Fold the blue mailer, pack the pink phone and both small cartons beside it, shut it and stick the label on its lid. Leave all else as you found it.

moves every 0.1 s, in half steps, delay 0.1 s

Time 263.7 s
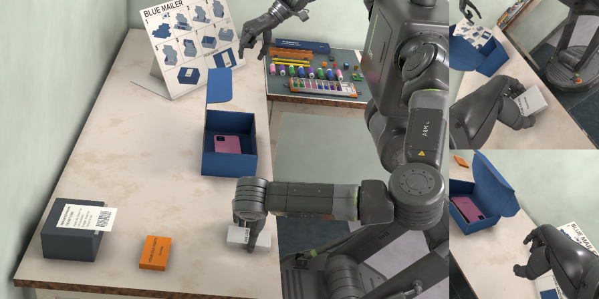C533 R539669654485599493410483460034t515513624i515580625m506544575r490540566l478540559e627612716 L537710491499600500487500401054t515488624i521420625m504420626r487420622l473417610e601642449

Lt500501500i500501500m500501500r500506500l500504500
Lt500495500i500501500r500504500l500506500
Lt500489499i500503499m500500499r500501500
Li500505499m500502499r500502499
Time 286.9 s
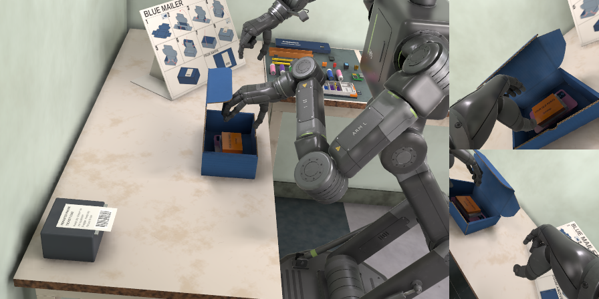C533 R539669654485599493410483460034t515513624i515580625m506544575r490540566l478540559e627612716 L530681573472596502596528492069t515495624i521412625m504411625r488411621l473410609e572671497

L495502387500516496500e560446365
L497502387500512496500e567434370
L497500387500512496500
L497502387498510496500
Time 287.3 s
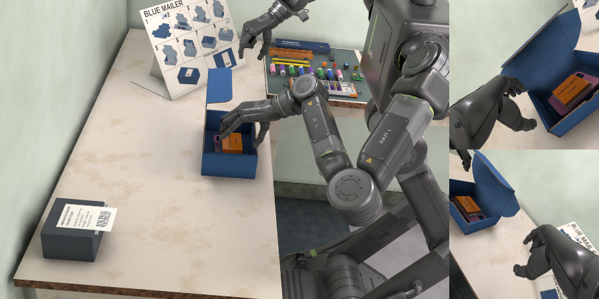C533 R539669654485599493410483460034t515513624i515580625m506544575r490540566l478540559e627611716 L529681550475597504595525481069t515495624i521412625m504411625r488411621l473410609e584660468

L497500389498510498500
L499498387498512498500
L503490390500514496500
L509476404501516494500
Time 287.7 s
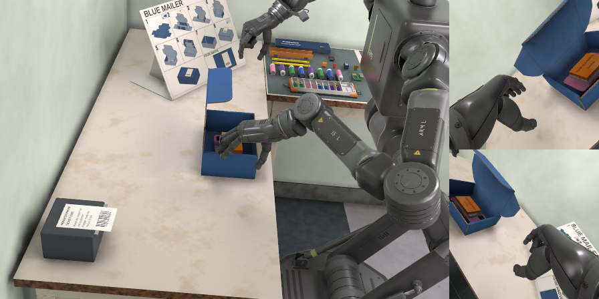C533 R539669654485599493410483460034t515513624i515580625m506544575r490540566l478540559e627612716 L529681526478597505593522473069t515495624i521412625m504411625r488411621l473410609e602639448

L513462425498518496500
L517450451498520496500
L519448474498518496500
L513468491500512496500
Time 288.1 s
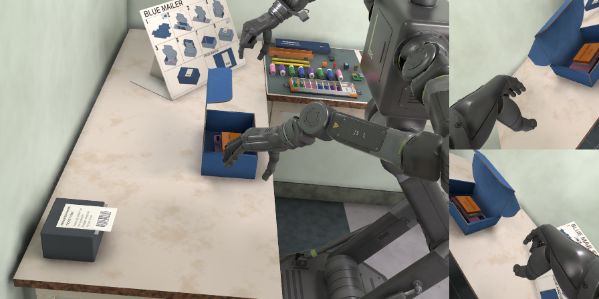C533 R539669654485599493410483460034t515513624i515580625m506544575r490540566l478540559e627612716 L533673510482598507590519460069t515495624i521412625m504411625r488411621l473410609e617615441

L506490499
hold
hold
hold
